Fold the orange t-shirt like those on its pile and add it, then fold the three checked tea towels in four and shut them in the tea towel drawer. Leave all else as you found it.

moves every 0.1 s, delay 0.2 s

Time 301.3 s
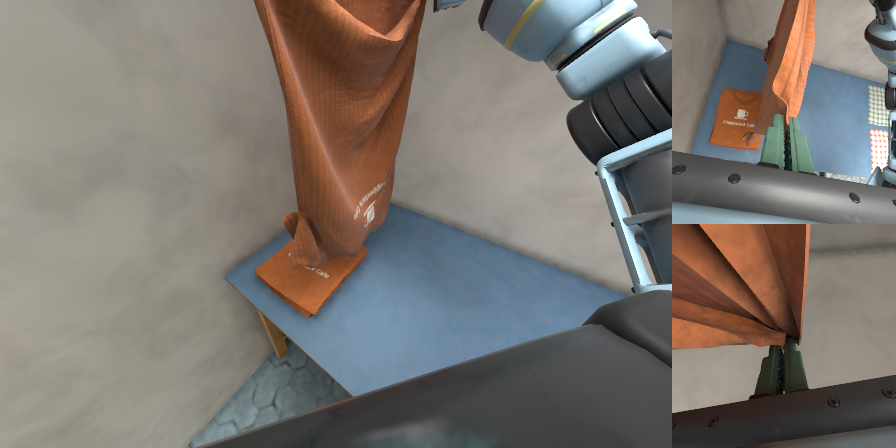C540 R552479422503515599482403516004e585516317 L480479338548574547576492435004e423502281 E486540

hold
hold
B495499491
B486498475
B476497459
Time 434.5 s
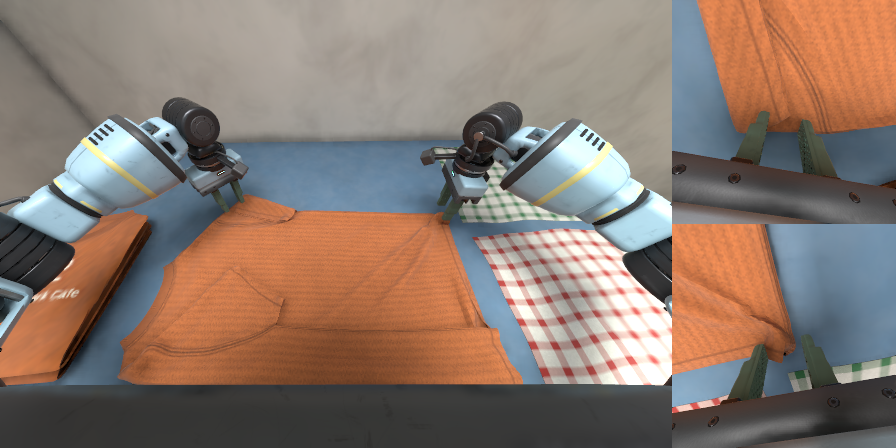C552 R569604344500600500504500600039e611561281 L433605350500600499433499426034e394561286 E500552

R501504500 L502504502500509500500
R501505500501500501500 L502505502501511500500
R501506500 L501507501501512500500
R500507499500501500500 L500507501500512500500
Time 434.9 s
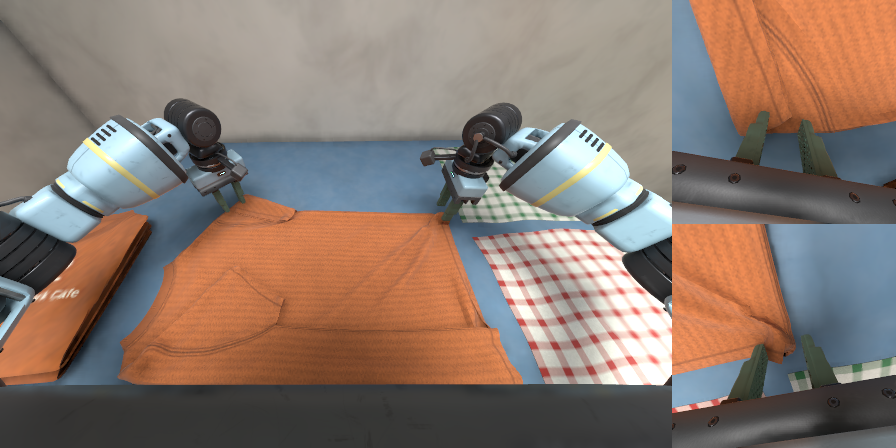C552 R569605344500600500504500600039e611561281 L434606350500600500427499432034e394562286 E500552

R499508500 L500508501500509500500
R499508500 L501509500500506500500
R500508500 L500509499
R501506500 L500506500
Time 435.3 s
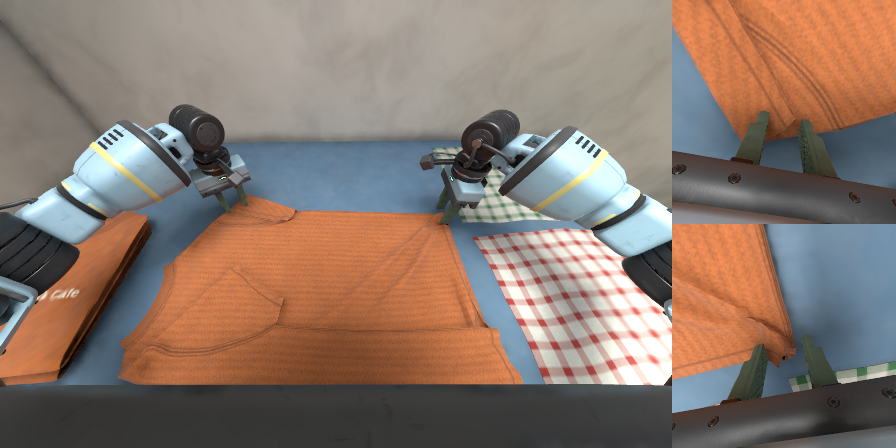C552 R569608343500600500505500600039e612562281 L434609351500600500417500444034e394562286 E500552

hold
R500501500 L500501500500500500490
L501501501500500500490
L502501502500500500492
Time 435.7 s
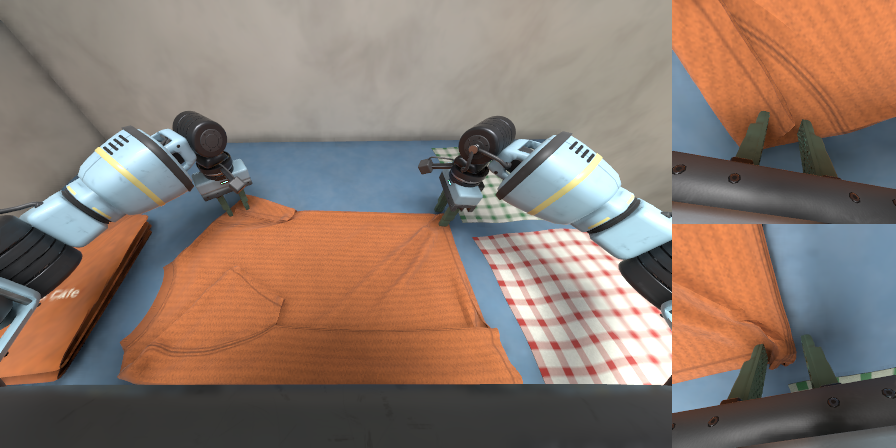C552 R569610344500600500505500600039e612563280 L434611351500600500416500446034e394563286 E500552

L503501502
L503501502500500500493
L503501502
L503501502500500500495
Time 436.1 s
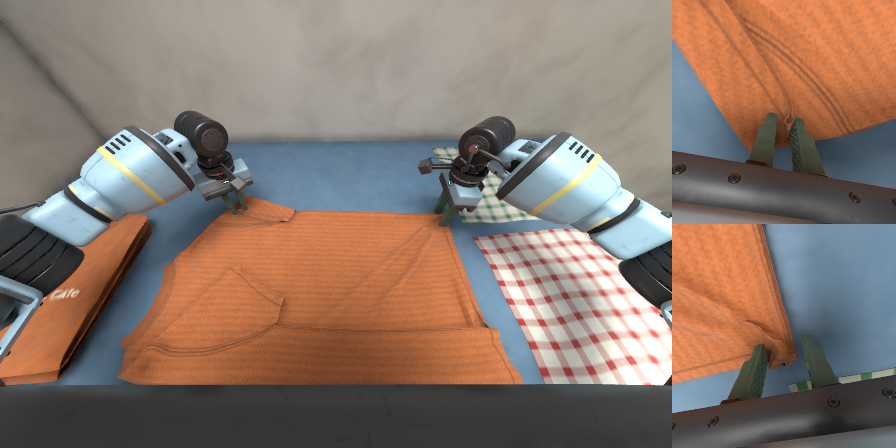C552 R569610344500600500505500600039e612563280 L435611351500600500416500446017e395563286 E500552

L503501502500500500495
L502501501
L502501501
hold
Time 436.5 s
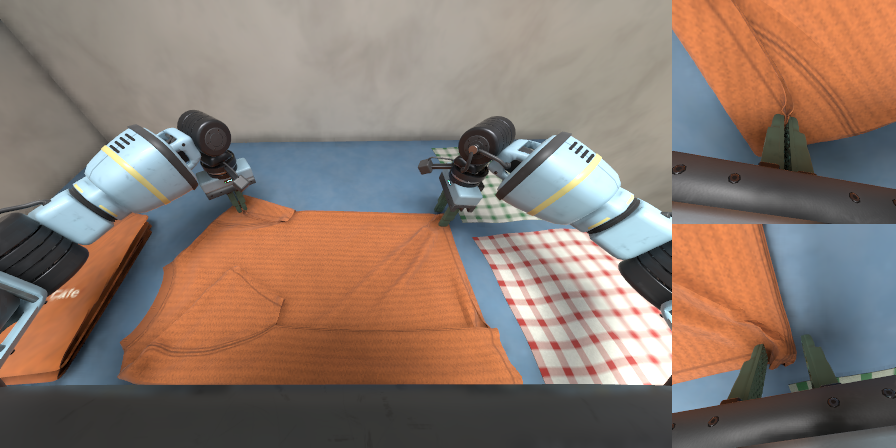C552 R569610344500600500505500600039e612563280 L436611352500600501416500446003e396563287 E500552

hold
L500501500
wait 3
R500501500
R500502500
R500503500
R500503500
